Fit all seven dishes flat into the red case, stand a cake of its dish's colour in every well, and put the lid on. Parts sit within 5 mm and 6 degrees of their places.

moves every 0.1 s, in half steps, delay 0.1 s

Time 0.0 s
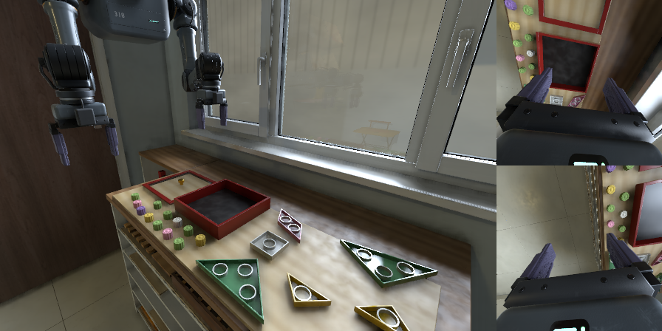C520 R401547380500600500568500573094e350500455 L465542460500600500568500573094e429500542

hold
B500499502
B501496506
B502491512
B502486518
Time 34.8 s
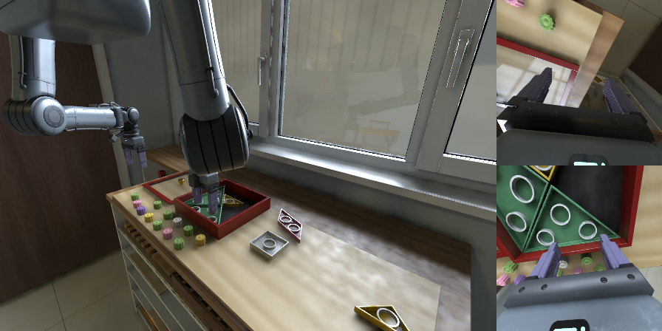C520 R464600410500600501573501432065e486522330 L374589481500600500416500555094e364523392

R561498410e541460421
R561500410e549452425
R561502410e552442428
R561502410e554436434
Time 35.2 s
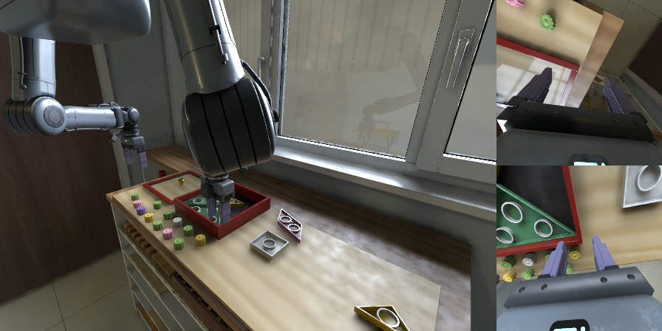C520 R478599390500600500573500432046e495513312 L374589481500600500416500555094e364523392

R559500411e556430440
R559500411e553426445
R559500411e549422450
R559500411
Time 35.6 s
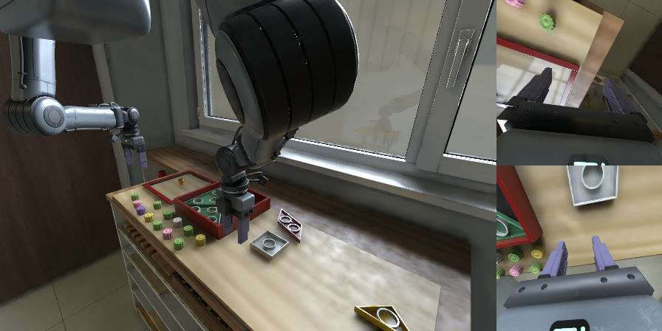C520 R492599370500600500573500432046e507498298 L374589481500600500416500555094e364523392

R561500410
R561500410
R561500410
R559500411
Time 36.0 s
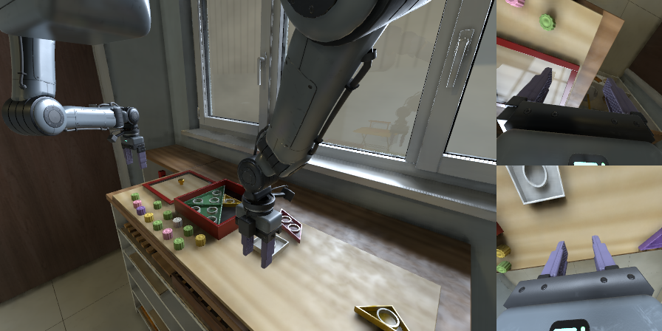C520 R506599350500600500573500432046e518479291 L374589481500600500416500555094e364523392

R559500411e532434496
R561500410e539436508
R557502412e557438534
R560500413e556448543
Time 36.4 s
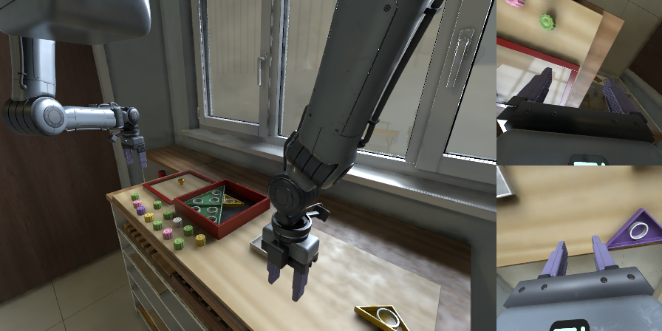C520 R519599330500600500573500432046e527464291 L374589481500600500416500555094e364523392

R562502412e542462537
R556512414e519486519
R550522427e498508501
R530530450
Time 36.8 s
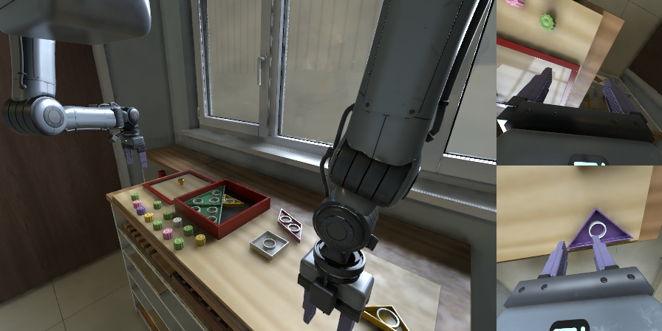C520 R533600311500600500573500432046e536456298 L374589481500600500416500555094e364523392

R513534477
R504522492
hold
hold
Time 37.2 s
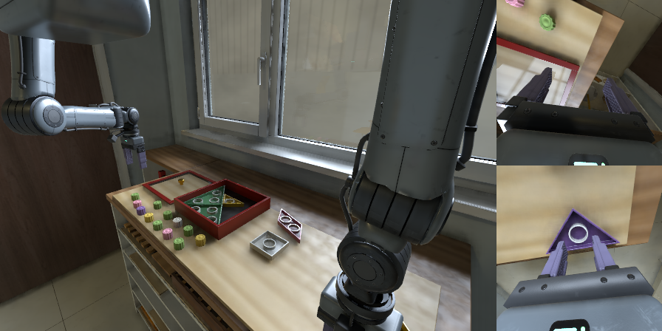C520 R537606304500600500573501432046e532461296 L374589481500600500416500555094e364522392

hold
R499514503
R501528502
R498530501
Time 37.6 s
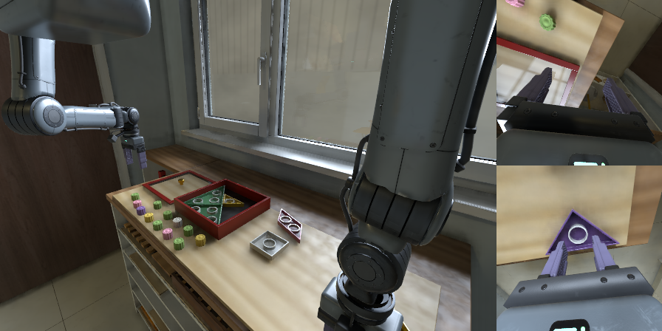C520 R538607304500600500573500432046e532463296 L374589481500600500416500555094e364522392

R500526500
R500522500
R500518500
R500510500
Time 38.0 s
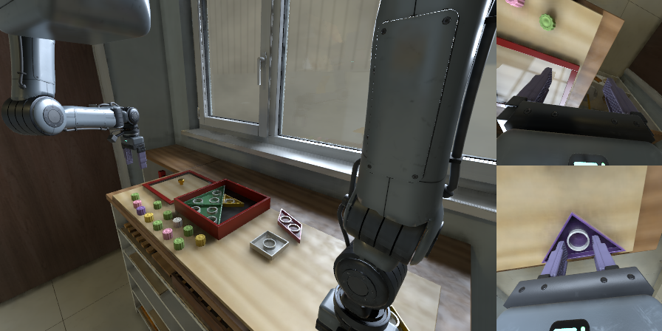C520 R538614304500600500573500432046e528469294 L374589481500600500416500555094e364522392

R500504500
hold
R500500500500500500490
hold
hold
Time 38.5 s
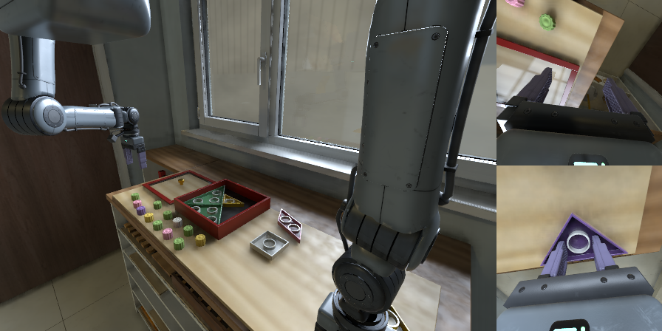C520 R538615304500600500573500432046e527471294 L374589481500600500416500555094e364522392

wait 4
R500500500500500500496
hold
hold
R500480500499500498490
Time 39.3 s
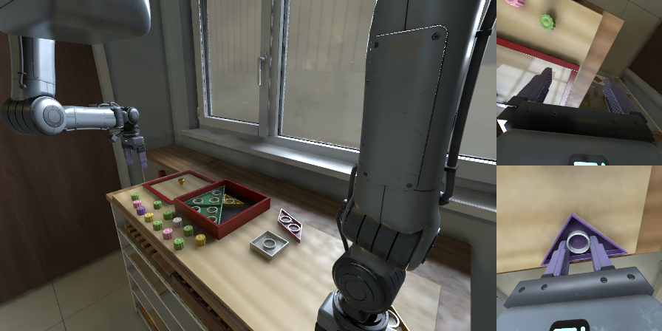C520 R538615304500600500573500432039e527471294 L374589481500600500416500555094e364522392

R501458502
R500438513500504500500
R495426529501508502500
R484442560501512502500
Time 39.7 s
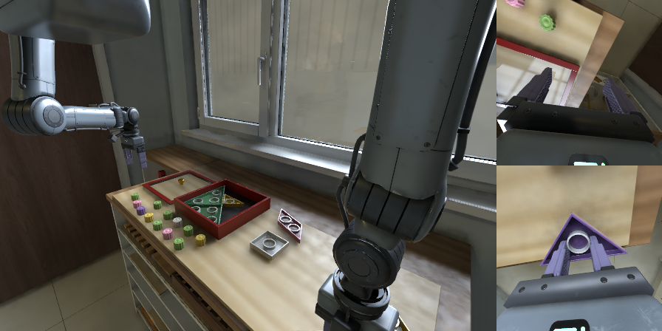C520 R537604306501600500572499430039e532462296 L374589481500600500416500555094e364522392

R476468588500516500500
R470488602500518500500
R471496604500518500500
R473498604500516500500
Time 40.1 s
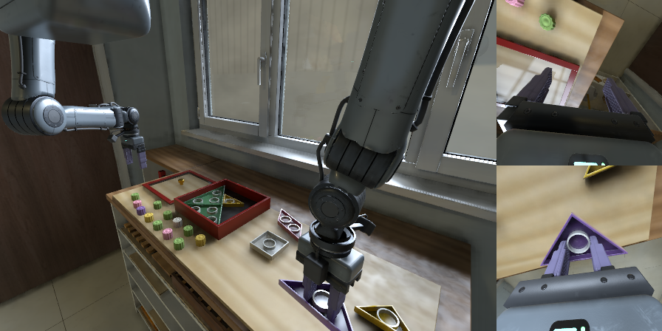C520 R532598326500600500562500422039e537456300 L374589481500600500416500555094e364522392

R473500604501516502500
R474500605501516502500
R475500603500516500500
R473500604500518500500
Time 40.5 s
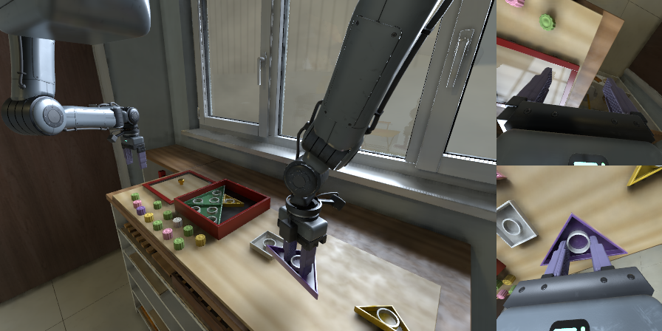C520 R526598349500600500552500415039e532468299 L374589481500600500416500555094e364522392

R473500604500518500500e466590524
R473500604500516500500
R472500602500516500500
R474498605500518500500
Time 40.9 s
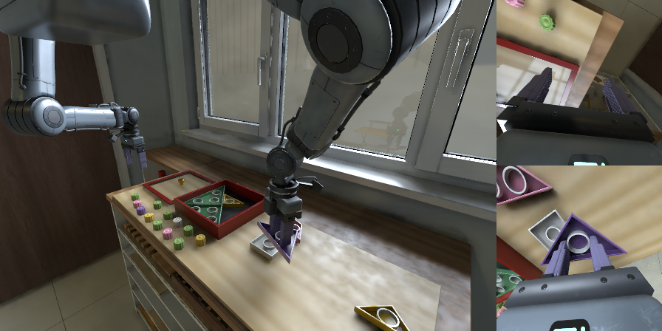C520 R519598372500600500540500408039e525488305 L374589481500600500416500555094e364523392

R473500604500518500500
R473500604500516500500
R473500604500516500500
R473500604500518500500
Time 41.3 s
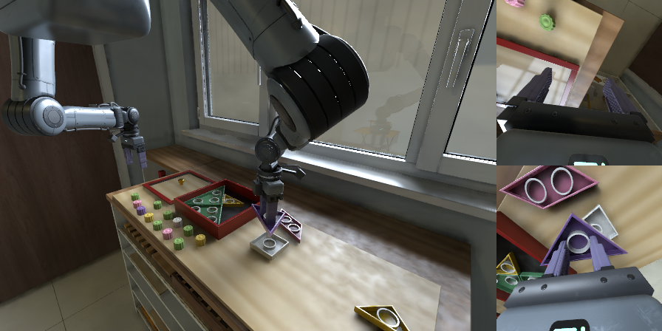C520 R513598395500600500527500404039e519504321 L374589481500600500416500555094e364523392

R472500602500518500500
R473498604500516500500
R475498603500516500500
R475502597500516500500e466520589
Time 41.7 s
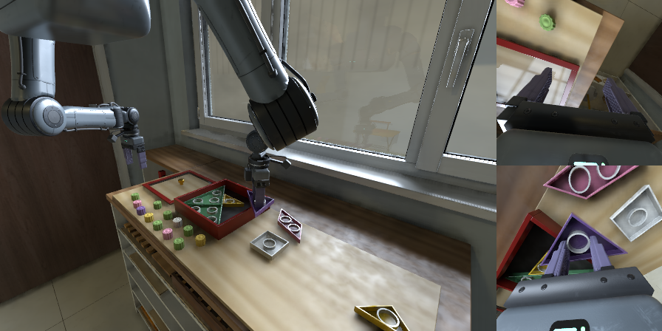C520 R506598418500600500514500401039e513514342 L374589481500600500416500555094e364523392

R476506588500516500500
R483512563502512499500
R492514539501506497500
R499510515
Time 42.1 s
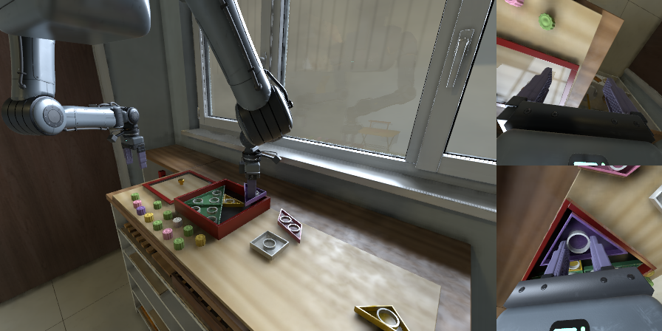C520 R502600435500600500504500400039e506517359 L374589481500600500416500555094e364522392

hold
hold
hold
R500506500501500502500
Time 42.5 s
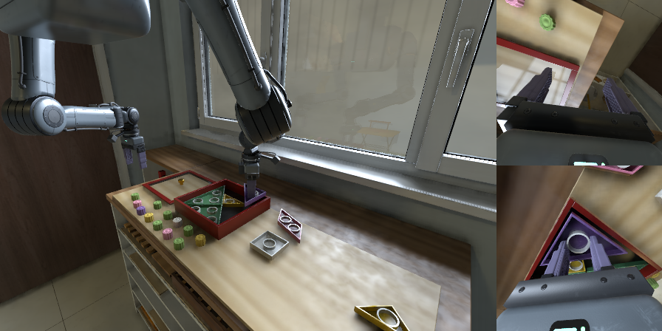C520 R502601436500600500504500400039e506517361 L374589481500600500416500555094e364522392

R502514499
R504526499
R504538499
R504536501
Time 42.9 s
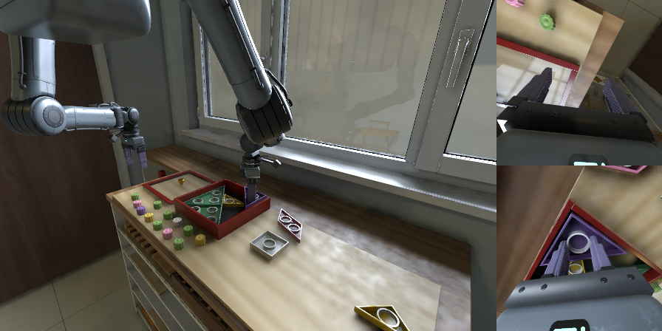C520 R502606436499600500504500400039e507517361 L374589481500600500416500555094e364523392

R503530501
R500524500
R499520498500500500510
R500510500500500500507
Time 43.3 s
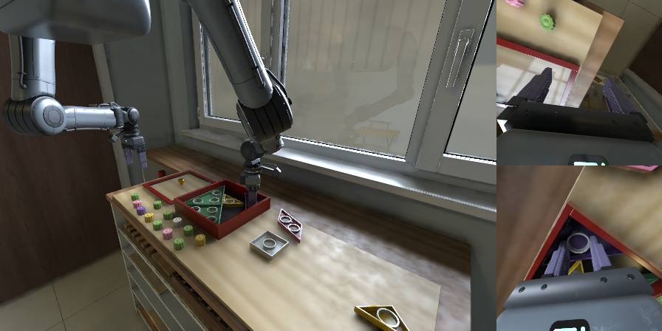C520 R502612436500600500504500400039e507517362 L374589481500600500416500555094e364523392

hold
hold
hold
hold
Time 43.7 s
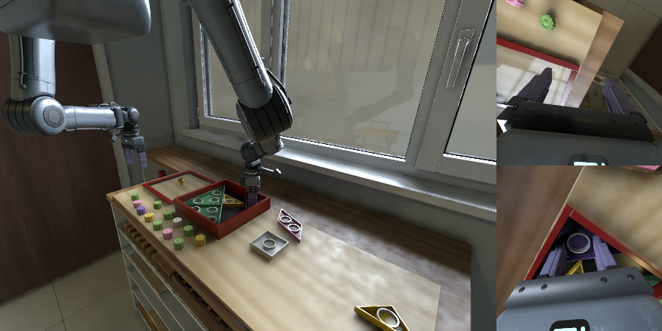C520 R502613436500600500504500400046e507517363 L374589481500600500416500555094e364522392

hold
hold
R500482500
R500462500
R500438500
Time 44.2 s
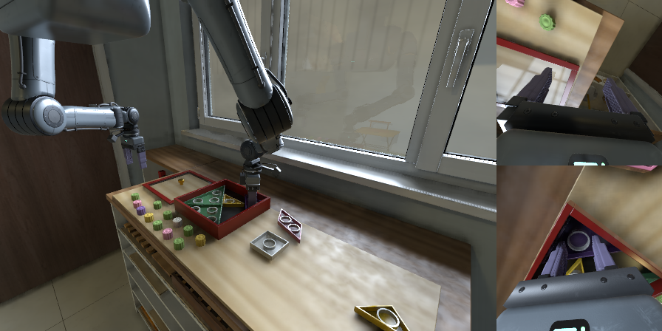C520 R502610436500600500504500400046e507517362 L374589481500600500416500555094e364523392

R504422494500500500477
R523432467500508500500
R541456438498516501500e505502450
R551478418498526501500e507500437
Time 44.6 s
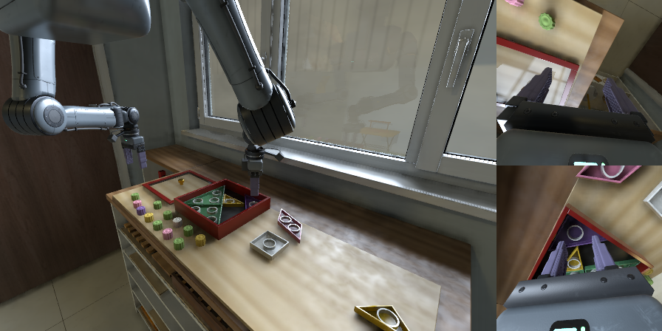C520 R506595432500600501500501400046e507517358 L374589481500600500416500555094e364523392

R555492412498532501500e524488425
R557500412498536501500e548468421
R558500414500536500500e550460421
R556500414500536500500
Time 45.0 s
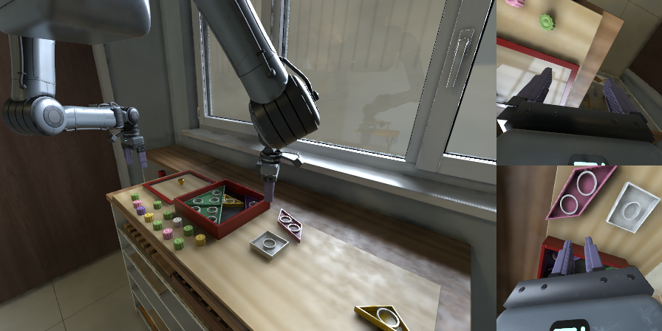C520 R518594413500600500475500403023e513514342 L374589481500600500416500555094e364523392

R553502411498536501500
R554500413500536500500
R556500414500534500500
R556500414500534500500
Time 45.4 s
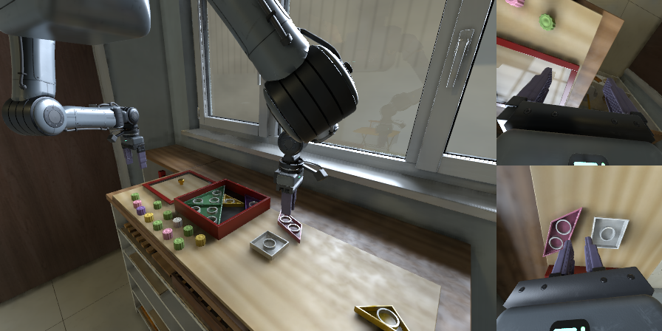C520 R531594393500600500449500414023e518506324 L374589481500600500416500555094e364523392

R556500414500536500500
R555500412500536500500e498466444
R555500412500536500500e494468449
R554500413500536500500
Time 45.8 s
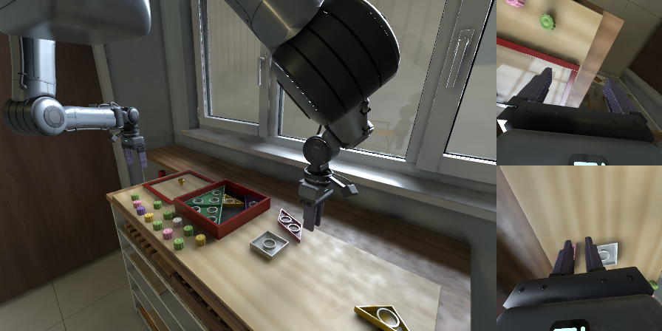C520 R544594374499600500427500431023e519498310 L374589481500600500416500555094e364523392

R556500414500534500500
R556500414500534500500
R556500414499536498500
R555500412499536498500
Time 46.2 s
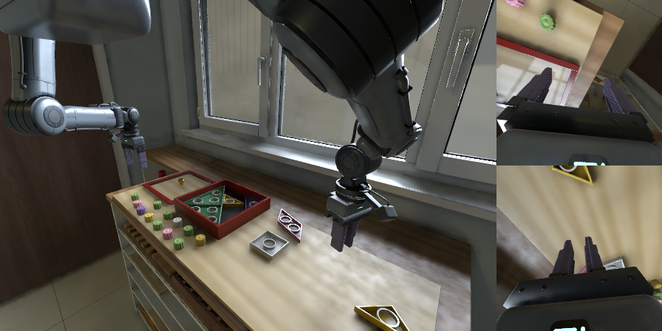C520 R556593355499600500411500454023e519491301 L374589481500600500416500555094e364523392

R554502413500536500500
R554508415500534500500
R554516419498534501500
R540534436498532501500
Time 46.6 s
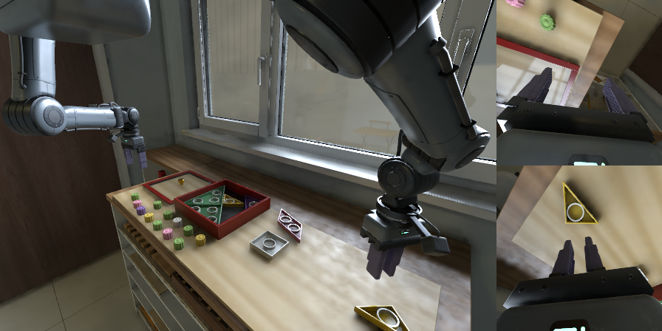C520 R569595335499600500402500480023e519487297 L374589481500600500416500555094e364523392

R527550460499526498500
R511550482499516498500
R501540496500508500500
R500522500
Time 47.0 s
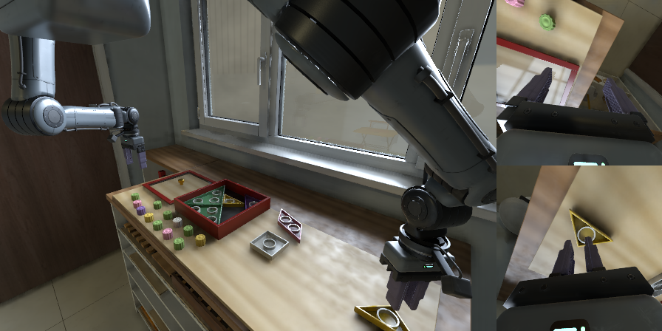C520 R574604328500600500400500497023e519491302 L374589481500600500416500555094e364523392

hold
hold
R500514500497498499500
R503528501
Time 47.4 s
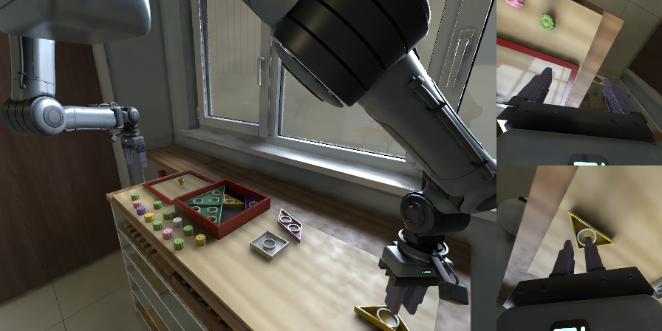C520 R574607327500600500400500497023e519493304 L374589481500600500416500555094e364523392

R501530504499498498500
R501526502
R499522498
R500518500
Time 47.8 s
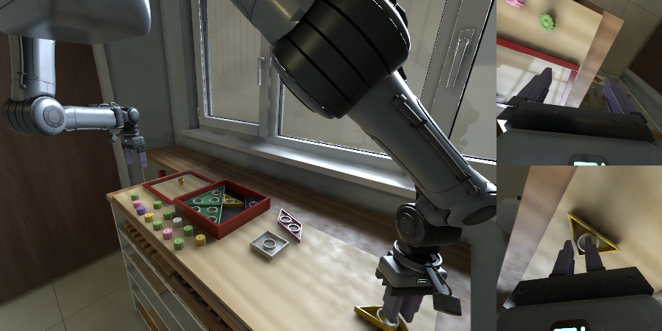C520 R574613328500600499400500496023e519496308 L374589481500600500416500555094e364523392

R500510500
hold
hold
R500500500500500500488
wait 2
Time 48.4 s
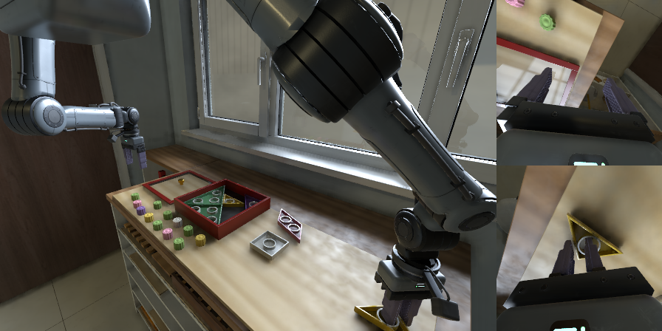C520 R574615328501600499400501496023e520497310 L374589481500600500416500555094e364523392

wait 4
R500500500500500500496
hold
hold
R500480500500500500490
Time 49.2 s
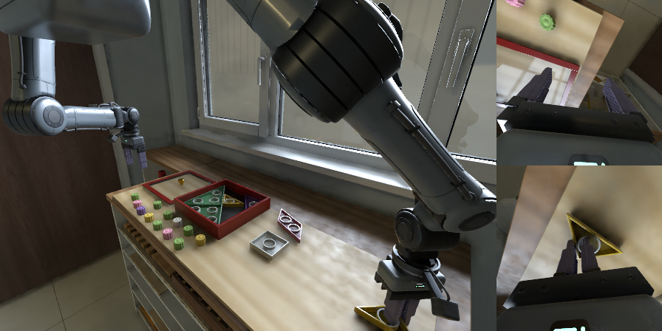C520 R574615328501600499400501496014e520497310 L374589481500600500416500555094e364523392

R499458503
R492438507500492500500e489470453
R477426520500484500500
R453442543501474502500
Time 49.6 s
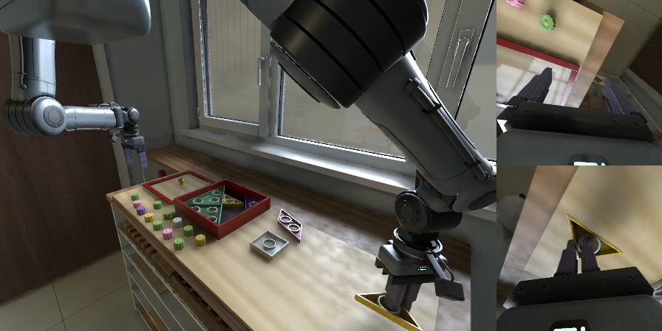C520 R573604329501600499400501492013e518493303 L374589481500600500416500555094e364523392

R433468564501464502500
R421488574501462502500
R420498577501462502500
R422500576500462500500
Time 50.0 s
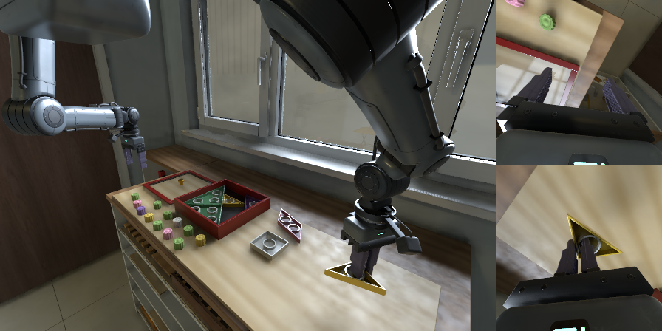C520 R557598343501600499406500466013e516488296 L374589481500600500416500555094e364523392

R421500574500462500500
R421500574501462502500
R421500574501462502500e492530521
R421500574500462500500
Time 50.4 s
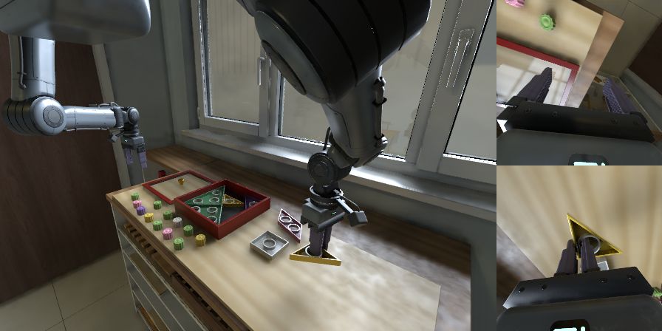C520 R539598360500600499420500439013e515491298 L374589481500600500416500555094e364523392

R421500574500464500500
R421500574501464502500
R421500574501462502500
R423500574501462502500
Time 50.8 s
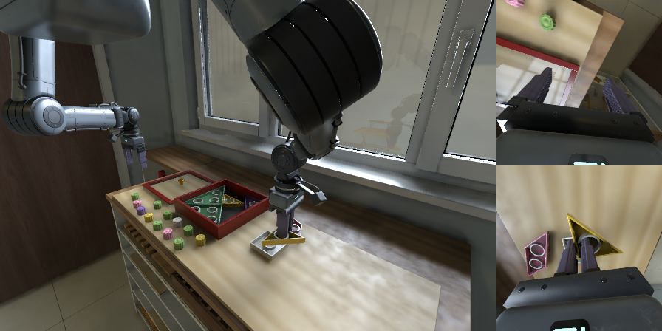C520 R521598376500600500441500419013e513499305 L374589481500600500416500555094e364523392

R422500576501462502500
R422500576500462500500
R421500574500462500500e473546564
R421500572500464500500
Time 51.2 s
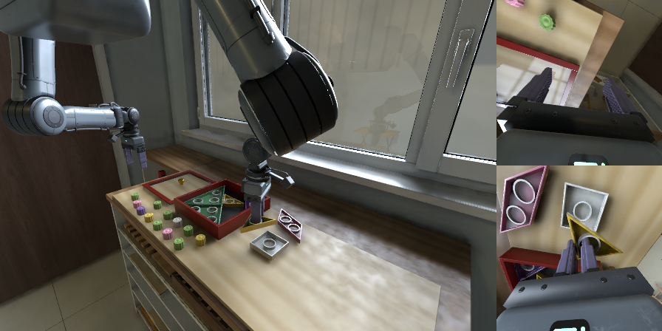C520 R504598393500600500468500405013e510509317 L374589481500600500416500555094e364523392

R421500572500464500500
R429502567500466500500
R440506560500470500500
R455512542500478500500
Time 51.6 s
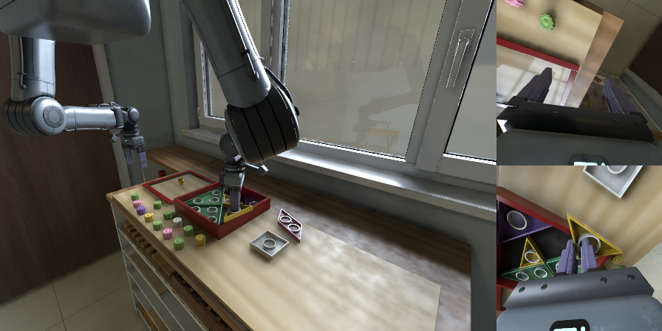C520 R487598408500600500495500400013e504517332 L374589481500600500416500555094e364523392

R472514524500486500500
R489510510
hold
hold
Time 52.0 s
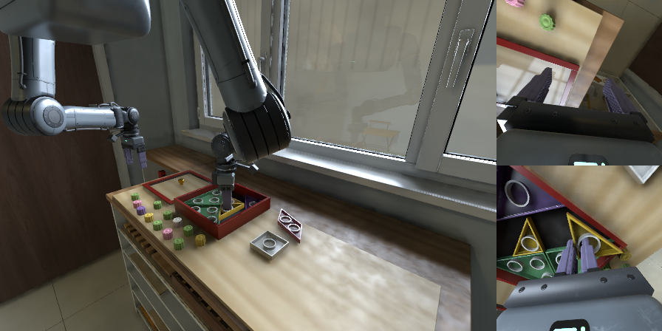C520 R481601413500600500504500400013e502519339 L374589481500600500416500555094e364523392

hold
R500504500
R499512498501502502500
R499528496
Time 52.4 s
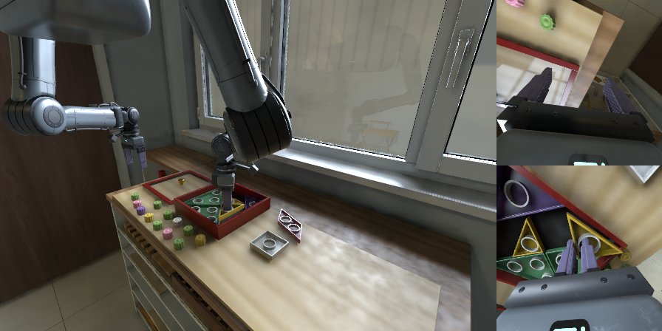C520 R481602413500600500503500400013e502519339 L374589481500600500416500555094e364523392

R500540494
R501536497
R502530499
R500524500
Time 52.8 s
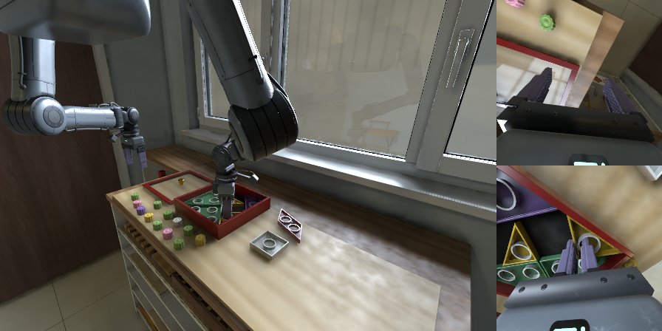C520 R481609412499600500503500400013e504518339 L374589481500600500416500555094e364523392

R500518500502500499510
R500510500
hold
R500502500
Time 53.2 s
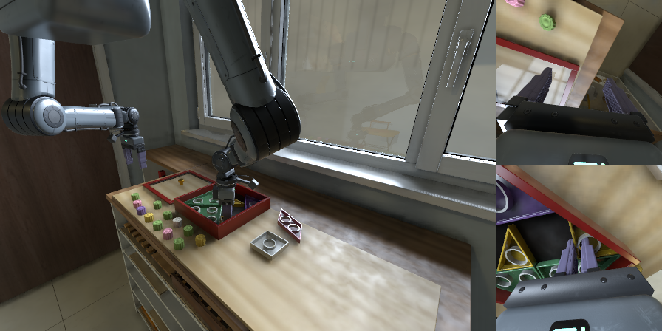C520 R481613412500600501503501400013e505518340 L374589481500600500416500555094e364523392

hold
hold
hold
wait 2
R500482500
